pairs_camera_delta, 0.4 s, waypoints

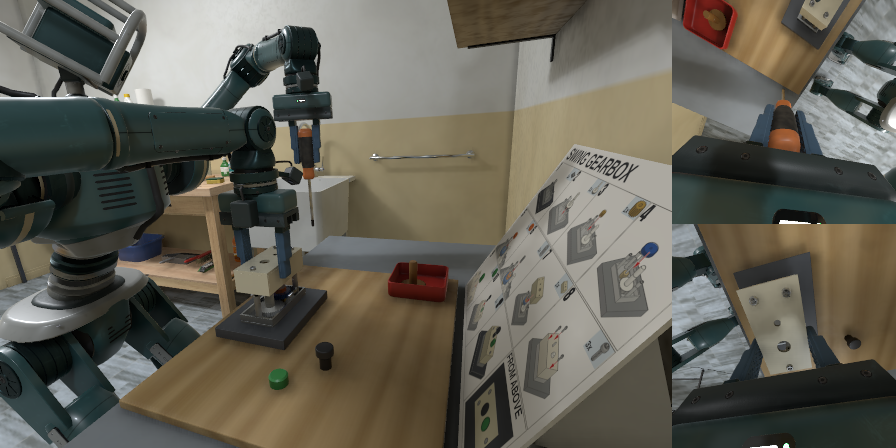R -110 68 537, 6 96 26, 93 4 -36, 57. L -59 -136 696, 6 97 25, -100 4 8, 29. Base. Camera 1159, -6 -96 -26

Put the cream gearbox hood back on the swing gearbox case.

R: position x=+1 y=+6 z=+1 rotation rx=+0.0 ry=+0.1 rz=-0.1 grip=-10 | L: position x=+0 y=+0 z=+0 grip=-28 | base forward=+0 left=+0 turn_left=+0.0
